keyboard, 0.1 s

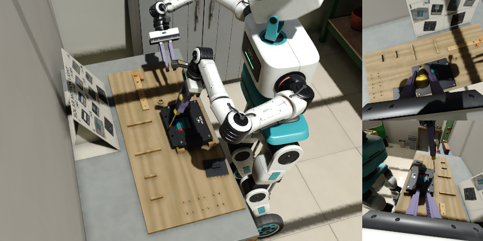R -39 1263 1363, 21 64 -74, -96 0 -28, 20. L 1 1231 1116, -31 95 -4, -15 -1 99, 33. Base. Camera 2312, 0 76 65, 100 0 0

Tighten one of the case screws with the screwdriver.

L> d1 r1 s9 i1 q11 l2 x33
